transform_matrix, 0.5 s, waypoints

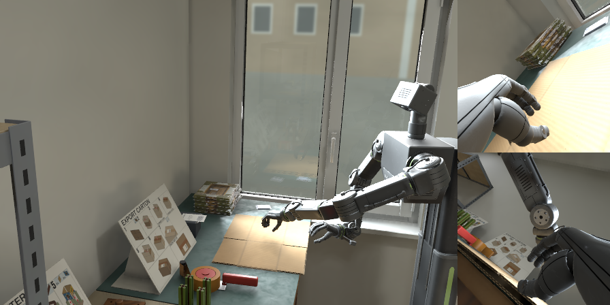R 393 -105 844, 84 31 -45, 42 16 89, 28, tips 13 19 105, 18 59 105, 3 59 105, -10 60 102, -23 62 92. L 580 -172 860, 25 -23 -94, -68 65 -34, 24, tips 13 -21 105, 18 -57 105, 3 -58 106, -10 -58 102, -23 -60 92. Base. Camera 802 1677 1714, -1 -96 -26, -100 1 2
right matrix: -0.346 0.424 0.837 0.393 0.938 0.157 0.309 -0.105 -0.001 0.892 -0.453 0.844; gripper: 0.028; thumb: 0.013 0.019 0.105; index: 0.018 0.059 0.105; middle: 0.003 0.059 0.105; ring: -0.010 0.060 0.102; little: -0.023 0.062 0.092
left matrix: -0.688 -0.682 0.248 0.580 -0.726 0.647 -0.233 -0.172 -0.002 -0.341 -0.940 0.860; gripper: 0.024; thumb: 0.013 -0.021 0.105; index: 0.018 -0.057 0.105; middle: 0.003 -0.058 0.106; ring: -0.010 -0.058 0.102; little: -0.023 -0.060 0.092
base: 0.000 0.000 0.000

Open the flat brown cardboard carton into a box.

right matrix: -0.346 0.424 0.837 0.407 0.938 0.157 0.308 -0.108 -0.001 0.892 -0.452 0.835; thumb: 0.012 0.019 0.104
left matrix: -0.682 -0.687 0.252 0.580 -0.732 0.639 -0.238 -0.171 0.003 -0.346 -0.938 0.829; thumb: 0.012 -0.021 0.105; index: 0.018 -0.058 0.105; middle: 0.004 -0.058 0.106; ring: -0.010 -0.059 0.102
